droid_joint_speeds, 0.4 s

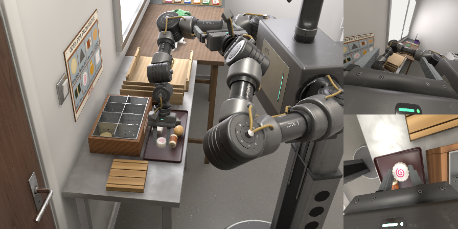R joints 84 34 -113 109 -51 -12 -95, 473 -170 66, 7 25 -97, 96 -27 0, 41. L joints 99 31 -56 143 -37 -17 -52, 322 -51 595, 9 -99 -7, -100 -9 -2, 110. Torso joints 847. Base. Camera 633 1022 1068, -13 -80 -58, -99 16 1

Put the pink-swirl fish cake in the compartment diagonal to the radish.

[0.34, 0.21, 0.03, -0.24, -0.15, 0.51, -0.30, 0.64, 0.00, 0.01, 0.00, 0.00, 0.00, 0.01, 0.00, 0.00, -0.002, 0.000, 0.000, 0.000]
